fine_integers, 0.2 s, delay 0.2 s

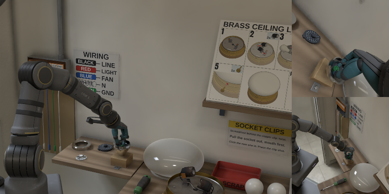R 428 286 84, 11 -12 -99, 76 66 0, 7, tips 13 25 105, 13 53 105, 5 36 62. Base. Camera 89 -1191 800, 27 91 -32, 96 -27 3
42804,28633,8394,12445,27250,-923,723,1261,2488,10457,1284,5295,10467,521,3648,6236,0,0,0

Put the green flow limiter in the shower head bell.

42844,28616,8164,12431,27265,-986,0,1361,3201,10256,1407,4780,10293,524,3651,5827,4,-1,0
